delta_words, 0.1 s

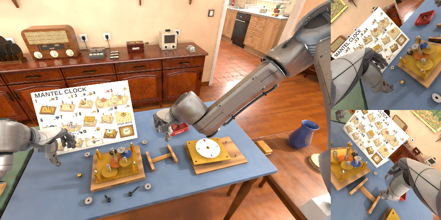R -12 480 461, -2 100 3, -59 -4 81, 25, tips 14 22 134, 16 79 135, 6 47 80, -11 44 71. L -360 479 365, 0 100 0, -6 0 -100, 60, tips 12 -12 134, 25 -89 136, 6 -89 136, -11 -89 131. Base. Camera 638, 0 61 79, 100 0 0

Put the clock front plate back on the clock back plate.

R right 1 tipaway 0 open 3t499496500i500505501m500501504r500499502 L right 0 open 1t500501500i500501500m500500500r500500500 B500500500
